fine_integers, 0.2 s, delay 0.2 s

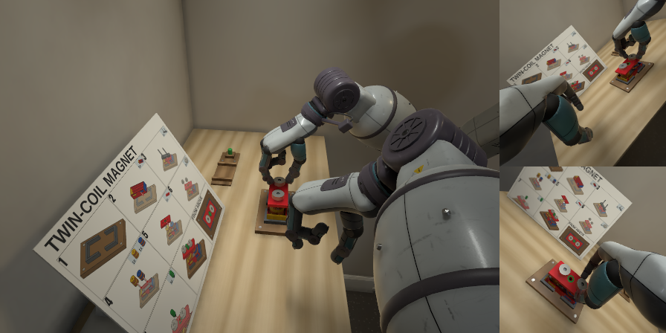R 635 -216 93, 1 -3 -100, 95 32 0, 14, tips 21 35 153, 23 83 154, 9 56 80. L 520 58 154, 1 0 -100, -98 18 -1, 29, tips 22 -24 154, 22 -92 155, 9 -54 92. Base. Camera 523 478 570, 22 -81 -54, -96 -27 0
63450,-21593,9263,18113,25328,-287,1438,2118,3462,15292,2295,8306,15354,897,5574,7964,52023,5813,15382,-20118,24071,-69,2884,2182,-2372,15351,2166,-9179,15479,868,-5412,9236,0,0,0

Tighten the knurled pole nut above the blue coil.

63561,-21638,9316,6917,30544,173,1145,2217,3861,15241,2291,8324,15418,897,5475,9114,52013,5898,15360,-20124,24071,-55,2935,2190,-2359,15352,2149,-9145,15478,864,-5474,9194,-5,5,0
